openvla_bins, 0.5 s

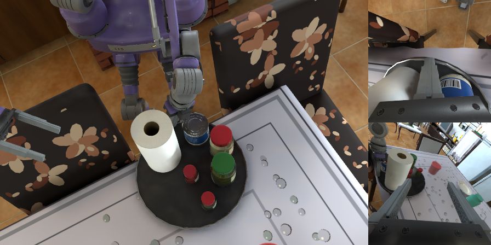R -318 46 881, 93 35 13, -15 68 -72, 80. L -37 4 1203, -19 47 86, 85 -36 38, 0. Camera 1133, -10 -40 -91

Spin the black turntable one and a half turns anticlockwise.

128 128 128 128 128 128 255 137 113 112 130 138 132 0
